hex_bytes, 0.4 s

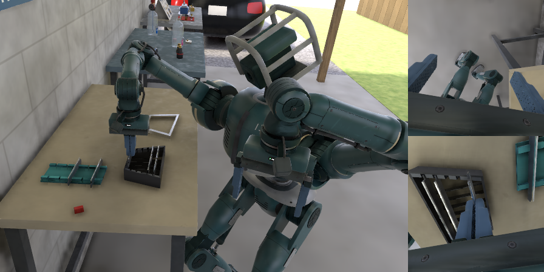R -185 564 895, 0 100 5, -100 0 -2, 2. L 152 414 513, 0 100 0, -93 0 36, 110. Base. Camera 656, 4 48 87, 100 -7 0

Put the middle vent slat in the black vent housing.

7B565186A8077F67FDFFF800800800800800800000800800800
